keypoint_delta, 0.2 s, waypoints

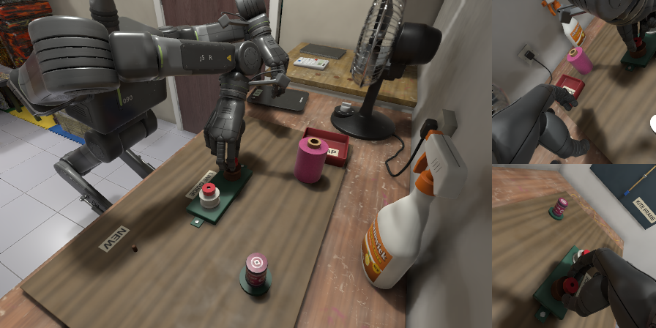R -27 380 460, 0 100 0, -29 0 -96, 29, tips 15 24 124, 24 68 126, 7 69 125, -10 40 66, -22 39 59. L 67 311 706, 0 100 0, -61 0 79, 62, tips 15 -9 124, 24 -85 126, 6 -85 125, -10 -40 66, -21 -39 59. Base. Camera 459, 1 65 76, 100 -2 0

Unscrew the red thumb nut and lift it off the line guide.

R500500500497500493504500508t500504500i500494500m500495500r500501500l500499500 L500500500500500500500500500t500500500i500500500m500500500r500500500l500500500 B500500500
